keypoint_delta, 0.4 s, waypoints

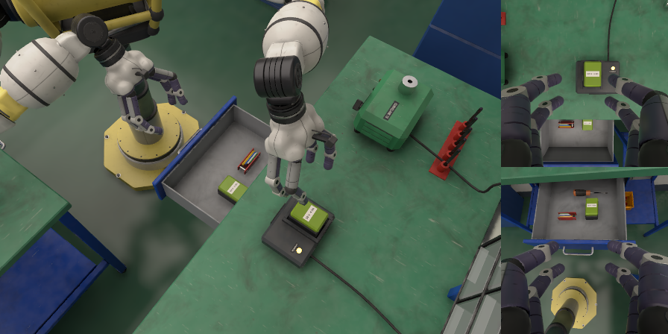R -258 1070 763, 49 84 -23, -54 9 -84, 107, tips 29 -69 234, 29 64 234, -29 64 234, -29 -62 234. L 178 940 471, 30 93 -22, -59 0 -81, 102, tips 29 64 235, 29 -63 235, -29 -64 235, -29 64 235. Camera 1327, 2 88 47, 100 -3 0

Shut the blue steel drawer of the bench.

R547641547469527488463505502t500505500i500501500m500501500r500499500 L499500500498500495504500503t500500500i500500500m500500500r500500500
